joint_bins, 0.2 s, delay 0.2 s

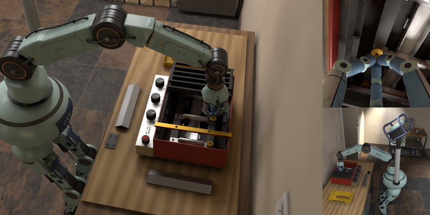R joints -5 53 57 -1 60 -161, 673 55 956, 8 0 -100, -97 24 -8, 4, tips 0 -10 147, 9 5 147, -9 5 146. Torso joints 307. Base. Camera 634 -758 1954, -12 62 -77, 98 20 0

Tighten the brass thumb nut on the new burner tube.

128 129 128 129 127 113 8 128 128 128 128 128 128 128 128 128 128 128 128 128
